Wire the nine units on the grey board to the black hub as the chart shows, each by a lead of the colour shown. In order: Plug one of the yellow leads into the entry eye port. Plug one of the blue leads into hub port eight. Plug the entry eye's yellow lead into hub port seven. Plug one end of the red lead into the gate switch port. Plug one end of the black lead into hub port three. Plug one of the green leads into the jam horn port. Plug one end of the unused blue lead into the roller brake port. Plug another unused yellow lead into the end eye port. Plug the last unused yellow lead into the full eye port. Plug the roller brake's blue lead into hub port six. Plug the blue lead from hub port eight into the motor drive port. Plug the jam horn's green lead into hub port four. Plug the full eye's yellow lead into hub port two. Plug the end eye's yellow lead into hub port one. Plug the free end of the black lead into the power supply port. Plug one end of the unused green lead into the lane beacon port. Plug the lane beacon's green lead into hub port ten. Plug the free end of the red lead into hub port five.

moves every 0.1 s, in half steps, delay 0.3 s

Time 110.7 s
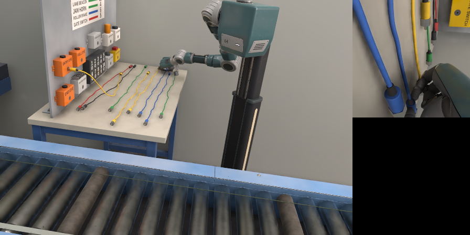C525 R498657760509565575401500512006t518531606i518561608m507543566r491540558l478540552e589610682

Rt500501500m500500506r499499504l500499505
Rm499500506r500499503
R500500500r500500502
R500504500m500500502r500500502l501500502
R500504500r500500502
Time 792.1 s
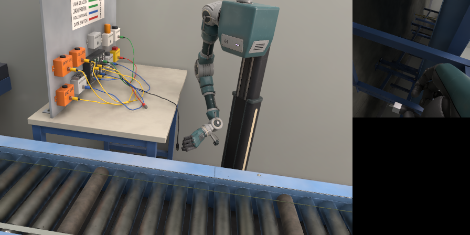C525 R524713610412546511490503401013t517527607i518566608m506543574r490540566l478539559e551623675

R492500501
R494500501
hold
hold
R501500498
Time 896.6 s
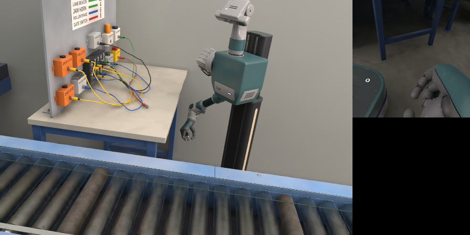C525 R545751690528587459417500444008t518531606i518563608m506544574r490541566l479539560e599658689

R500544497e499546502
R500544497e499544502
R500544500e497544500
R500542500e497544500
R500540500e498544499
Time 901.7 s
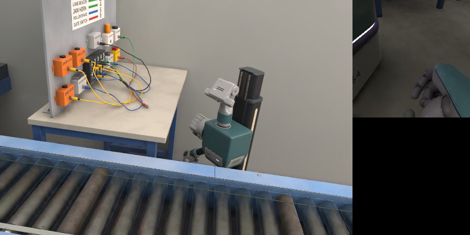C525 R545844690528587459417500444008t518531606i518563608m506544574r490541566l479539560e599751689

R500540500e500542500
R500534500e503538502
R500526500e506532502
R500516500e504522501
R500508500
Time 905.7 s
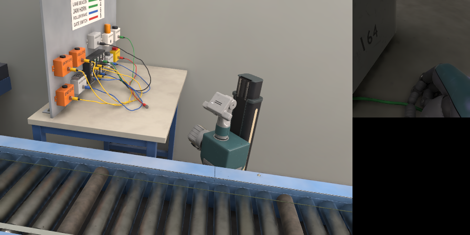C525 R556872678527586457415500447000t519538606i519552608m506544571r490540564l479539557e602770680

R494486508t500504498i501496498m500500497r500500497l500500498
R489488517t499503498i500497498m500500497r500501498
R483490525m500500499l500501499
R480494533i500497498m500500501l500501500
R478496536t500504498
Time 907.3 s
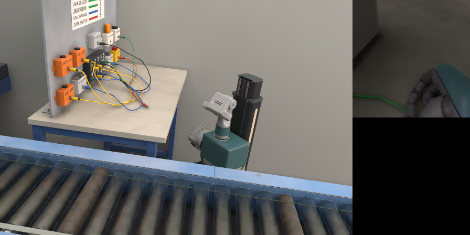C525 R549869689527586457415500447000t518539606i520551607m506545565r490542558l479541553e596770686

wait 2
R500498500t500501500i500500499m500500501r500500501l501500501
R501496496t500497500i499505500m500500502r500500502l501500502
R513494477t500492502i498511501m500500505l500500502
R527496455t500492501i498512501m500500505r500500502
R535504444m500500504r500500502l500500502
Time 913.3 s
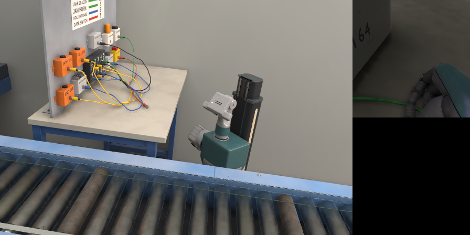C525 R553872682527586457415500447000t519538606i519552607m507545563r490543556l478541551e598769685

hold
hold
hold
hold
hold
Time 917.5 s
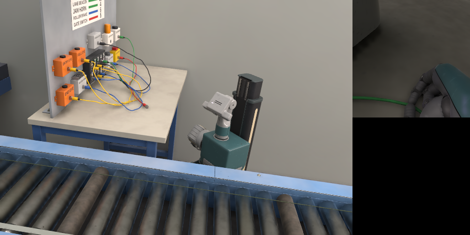C525 R545872692531586460421500439000t519538606i519551607m507545563r490543556l478541551e585772693

R452506516500486500500
R457506513500488500500
R470506507502492501500
R485506503
hold
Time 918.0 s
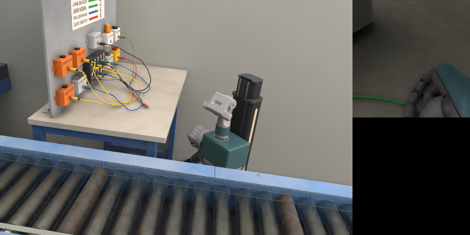C525 R534872697535586464429500430000t519537606i520551607m507545562r490543556l478541551e572774697

hold
hold
R497504500
R502502501t499504498i500500498m500499503r500499502l500499501
Rt498496500i498509500m500498507r500498506l501498506
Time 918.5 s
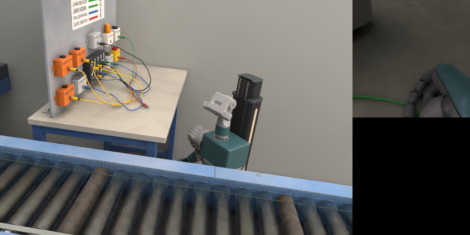C525 R532872698536586465431500428000t519537606i519551607m507545562r490543556l478541551e571774697

R500500500t498490502i498514501m500499507l501498505
R497490500t498488503i498515502
R504478498501498498500t498488503i498512502m500500502r500500502l500500502
R525466484498490496500t499495500i499505500m499500505r500500502
R550460468496480495500t500500499i500500499r500500502l500500502
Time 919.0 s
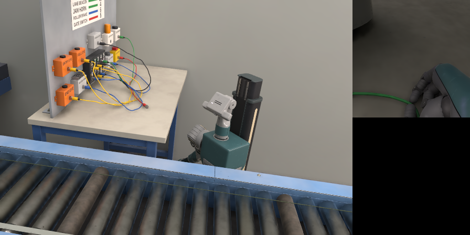C525 R532872698536587465431500428004t518533606i518561607m507543569r490541562l479539556e572773698

R566466457495474494500i500498500r500500502
R568476454495474494500t500502499l501500502e545472504
R560486458496478495500e533478503
R551490463495482496500r500499501
R530494477497490498500
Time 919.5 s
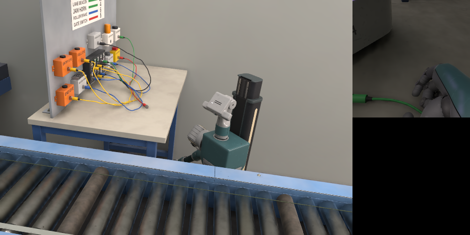C525 R543864692544584469442501419014t517526607i517568608m506543574r490541564l478539558e584767699

Rr500499501
hold
hold
hold
hold
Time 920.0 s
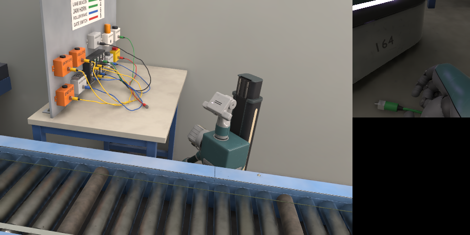C525 R552862686549583472451500413013t517527606i517567608m506543574r490540566l479539560e587764699

hold
hold
hold
hold
hold
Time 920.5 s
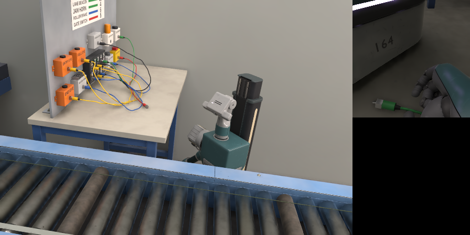C525 R551862686549583472451500413013t517527606i517567608m506543574r490540566l479539560e587764699

hold
hold
hold
hold
hold
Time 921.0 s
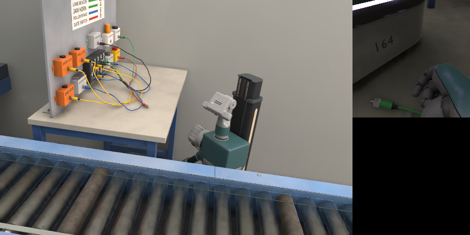C525 R551862686549583472451500413013t517527606i517567608m506543574r490540566l479539560e587764699

hold
hold
hold
hold
hold
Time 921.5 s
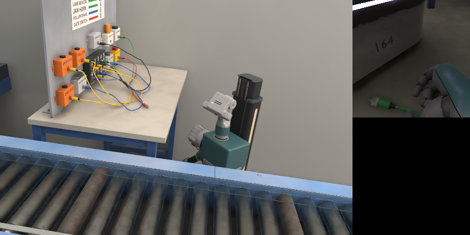C525 R551862686549583472451500413013t517527606i517567608m506543574r490540566l479539560e587764699

hold
hold
hold
hold
R523512487500506500500
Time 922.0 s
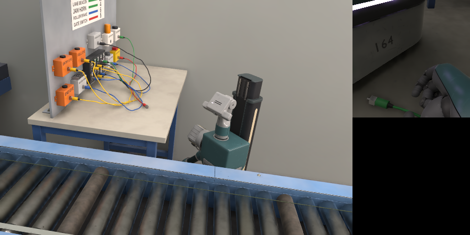C525 R551862686549583472451500413013t517527606i517567608m506543574r490540566l479539560e587764699

R545524471500512500500
R558530464500514500500
R551528466500514500500
R534526478
R514522491
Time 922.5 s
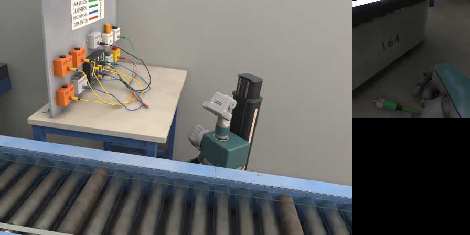C525 R559866681547583469445500416013t517527606i517567608m506543574r490540566l479539560e593765695

R504518498
R503514500
hold
hold
hold
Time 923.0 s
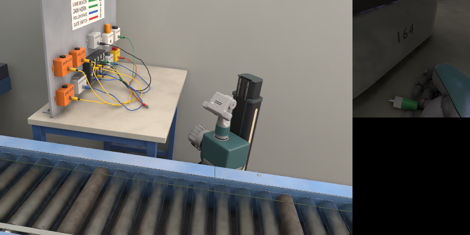C525 R563871678546583467442500419013t517527606i517567608m506543574r490540566l479539559e594768691

R501500498501502498500t501505500i501495500
hold
R503500500i501494500
Ri500494500
Rt499500500i501494499
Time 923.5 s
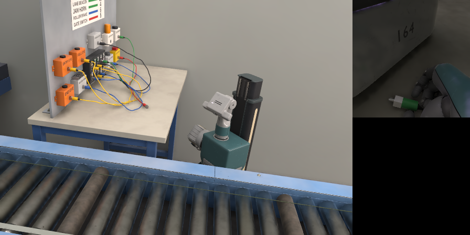C525 R563871678545583467441500419008t518531606i518564608m506543574r490540566l479539560e594768691

Rt499496500i500494499
Rt500500499i500497498
Rt501507497i501493496m500500498r500500498l500500498
Rt502513495i502491494m500500497r500500497
Rt501512495i502489494m500500497l501500497
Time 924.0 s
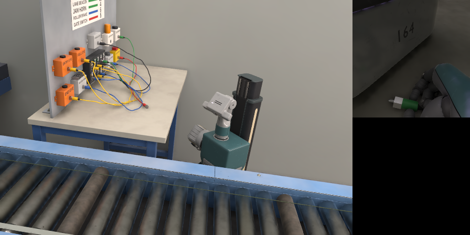C525 R563871678545583467441500419006t517529606i518557608m506543574r490540566l479539560e594768691

Rt501512495m500500497r500500497
Rm500500497r500500497l501501498
Rm500500497l500500498
R500496500t502520488i504481488m500500497r500500497l500500498
R499494502t504529479i507474479m500500497l500500498
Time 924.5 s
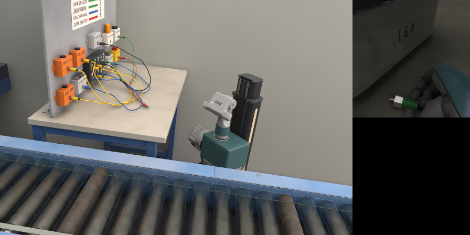C525 R564871678545583467441500419002t518533606i519557607m506543570r490540562l479540556e594768691

R490484507t504526482i506476482m500500497r500501497l500501498
R479472517t503522486i505479486m500500497r500501497l500501498
R475464529498506499500t502517490i504483489m500500497l500501498
R476460535497518498500t501515491i503485491r500501498l500501498
R478460539495528496500m500501498
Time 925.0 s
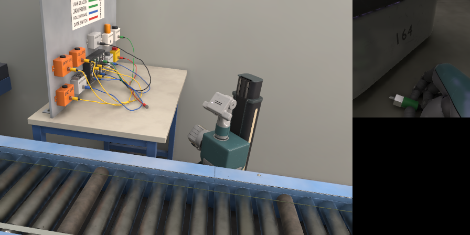C525 R562868680545583467441500419001t518534606i518557608m506543565r490541558l479541553e595766692

R482460539494532495500
R485464539492534494500t501515491m500502499r499502499
R488464539492536494500
R490466540494536495500
R490466540494536495500
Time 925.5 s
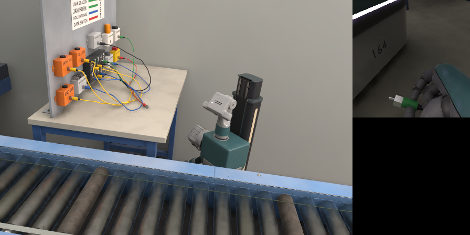C525 R556858689539579453424499435002t518534607i519557608m506545562r490542556l478542551e596762695

R489466537494536495500
R491464538494534495500
R492466537494532495500
R493470535494530495500
R496480525495522496500
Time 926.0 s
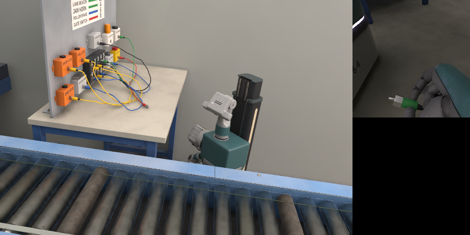C525 R553849699525574438408499462003t518534607i519557608m506545562r490543556l478542551e599759695

hold
R500498500500502500500
hold
hold
R500498500
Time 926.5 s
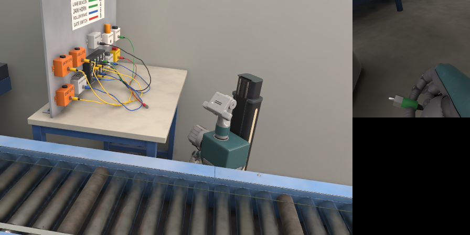C525 R552844704517572432403500477003t518534607i519557608m506545562r490543556l478542551e601758694

R500492500e498490503
R500486500e498484503
R500478500e499478502
R498472499e500474500
R500466500e498466499
R501460498e497462500
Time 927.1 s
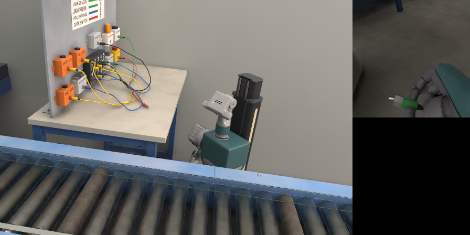C525 R552842704517572432403500477003t518534607i519557608m506545562r490543556l478542551e601755695

R501454498e500456500
R500448500e503452500
R500446500e504452501
R500452500e503456500
R498460499e498462499
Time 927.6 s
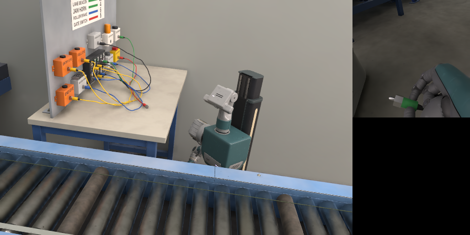C525 R552832703517572432403500477003t518534607i519557608m506545562r490543556l478542551e602744695

R498462499e496462499
R498456499e497458500
R500454500e500456500
R500456500t503515491m500500501e500458500
R501460498e497462500
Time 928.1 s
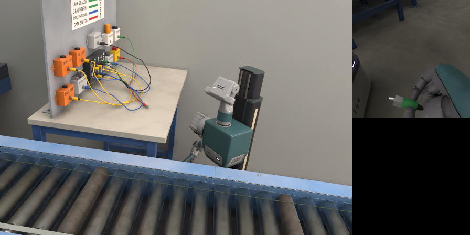C525 R552820704517572432403500477003t518534607i519557608m506545562r490543556l478542551e602733695

R501458498e497460500
R500458497e497458500
R498456499e499456502
R498460499e497460500
R500456500e498460499
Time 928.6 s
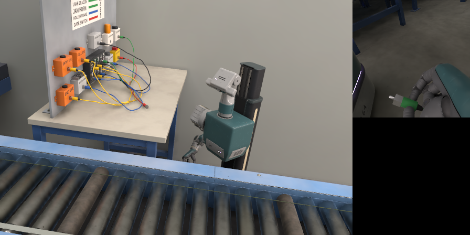C525 R552809704517572432403500477003t519534606i519557608m506545563r490543556l478542551e602722695

R500456500e498458499
R500456500e497458500
R500458500e497460500
R498458499e497460500
R500458497e497460500
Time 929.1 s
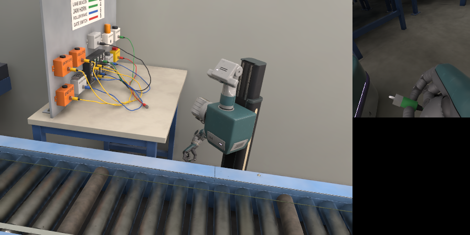C525 R552798704517572432403500477003t519534606i519557608m506545563r490543556l478542551e602711695

R501454498e499456502
R501456498e499456502
R500458500e499458502
R498458499e497462500
R500458500e497460500
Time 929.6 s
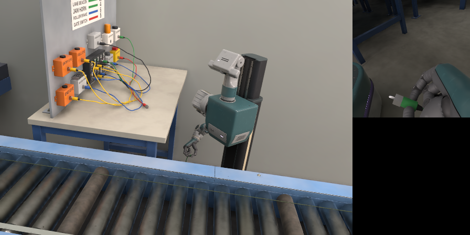C525 R552787704517572432403500477003t519534606i519557608m506545563r490543556l478542551e602700695

R500456497e498458499
R498454499e499458502
R498456499e499460502
R500460500e497462500
R501460498e497462500
